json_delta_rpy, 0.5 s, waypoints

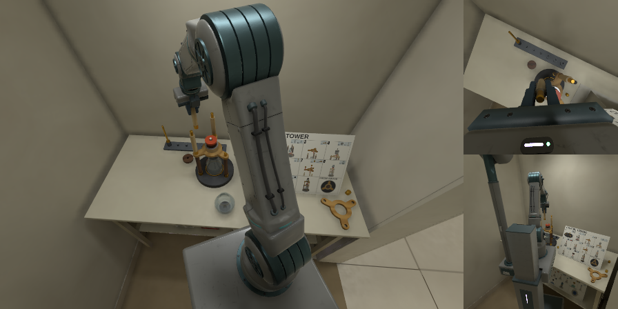R 617 69 372, 28 4 -96, 12 -99 0, 19. Base. Head -19 52. Camera -6 125 861, 58 -21 -79, -33 -94 0

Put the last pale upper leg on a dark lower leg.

{"arm": {"position": {"x": -86.4, "y": -65.0, "z": -10.0}, "rotation": {"roll": -0.2, "pitch": 0.8, "yaw": 2.5}, "grip": 0.00}}
